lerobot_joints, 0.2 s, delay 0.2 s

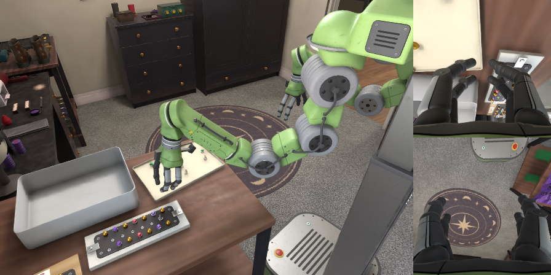R joints -11 -52 91 80 105 164 26, 362 -141 61, 0 0 -100, 0 100 0, 126, tips 18 -74 147, 18 74 147, -18 74 147, -18 -74 147. L joints 46 -1 45 85 104 156 53, 369 552 65, 4 26 -96, -99 16 1, 21, tips 18 19 147, 18 -19 146, -18 -18 146, -18 19 147. Torso joints 625. Base. Camera -209 836 705, 63 -51 -59, -65 -76 -4
{"right_j1.pos": -11.2, "right_j2.pos": -52.4, "right_j3.pos": 91.1, "right_j4.pos": 79.7, "right_j5.pos": 105.2, "right_j6.pos": 164.5, "right_j7.pos": 26.5, "right_grip.pos": 100, "right_thumb_x.pos": 18.4, "right_thumb_y.pos": -73.8, "right_thumb_z.pos": 146.7, "right_index_x.pos": 18.4, "right_index_y.pos": 73.6, "right_index_z.pos": 146.7, "right_middle_x.pos": -18.4, "right_middle_y.pos": 73.6, "right_middle_z.pos": 146.7, "right_ring_x.pos": -18.4, "right_ring_y.pos": -73.6, "right_ring_z.pos": 146.7, "left_j1.pos": 46.0, "left_j2.pos": -1.0, "left_j3.pos": 44.6, "left_j4.pos": 84.9, "left_j5.pos": 103.5, "left_j6.pos": 155.5, "left_j7.pos": 53.0, "left_grip.pos": 17, "left_thumb_x.pos": 18.3, "left_thumb_y.pos": 18.6, "left_thumb_z.pos": 146.6, "left_index_x.pos": 18.4, "left_index_y.pos": -18.8, "left_index_z.pos": 146.5, "left_middle_x.pos": -18.4, "left_middle_y.pos": -18.5, "left_middle_z.pos": 146.5, "left_ring_x.pos": -18.4, "left_ring_y.pos": 18.6, "left_ring_z.pos": 146.7, "t1.pos": 624.9, "forward.pos": 0.0, "left.pos": 0.0, "turn_left.pos": 0.0}

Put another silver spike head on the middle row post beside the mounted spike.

{"right_j1.pos": -11.2, "right_j2.pos": -52.4, "right_j3.pos": 91.0, "right_j4.pos": 79.7, "right_j5.pos": 105.3, "right_j6.pos": 164.5, "right_j7.pos": 26.4, "right_grip.pos": 100, "right_thumb_x.pos": 18.4, "right_thumb_y.pos": -73.8, "right_thumb_z.pos": 146.7, "right_index_x.pos": 18.4, "right_index_y.pos": 73.6, "right_index_z.pos": 146.7, "right_middle_x.pos": -18.4, "right_middle_y.pos": 73.6, "right_middle_z.pos": 146.7, "right_ring_x.pos": -18.4, "right_ring_y.pos": -73.6, "right_ring_z.pos": 146.7, "left_j1.pos": 32.4, "left_j2.pos": -1.5, "left_j3.pos": 45.0, "left_j4.pos": 84.0, "left_j5.pos": 95.7, "left_j6.pos": 160.4, "left_j7.pos": 62.7, "left_grip.pos": 17, "left_thumb_x.pos": 18.2, "left_thumb_y.pos": 18.4, "left_thumb_z.pos": 146.6, "left_index_x.pos": 18.4, "left_index_y.pos": -18.1, "left_index_z.pos": 146.5, "left_middle_x.pos": -18.4, "left_middle_y.pos": -18.5, "left_middle_z.pos": 146.7, "left_ring_x.pos": -18.4, "left_ring_y.pos": 18.8, "left_ring_z.pos": 146.9, "t1.pos": 624.9, "forward.pos": 0.0, "left.pos": 0.0, "turn_left.pos": 0.0}
